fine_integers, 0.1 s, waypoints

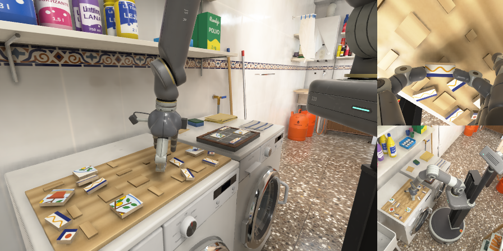R 536 -155 52, 12 -11 -99, 7 -99 11, 46, tips 0 -36 158, 30 103 173, 0 33 160, -30 97 176. Base. Camera 425 402 324, 5 -96 -27, -100 -4 -1
53642,-15458,5220,30231,1159,1806,4643,0,-3633,15812,3034,10261,17260,0,3341,16040,-3034,9666,17570,0,0,0

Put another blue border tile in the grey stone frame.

53415,-16040,5910,30233,1170,1918,3130,0,-3028,15610,3034,9758,17519,0,2242,15631,-3034,9694,17526,0,-1,0
